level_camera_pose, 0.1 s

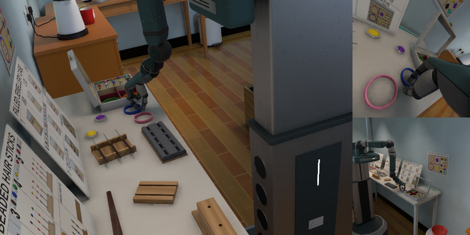R -214 592 1221, -1 100 0, -88 -1 47, 7, tips 15 31 124, 16 62 125, 7 43 74. Base. Camera 615, -7 47 88, 99 14 0
R446648555499600500412499547007t500500500i500500500m500500500 B500500500

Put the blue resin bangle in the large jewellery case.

R447650555499600501412499547007
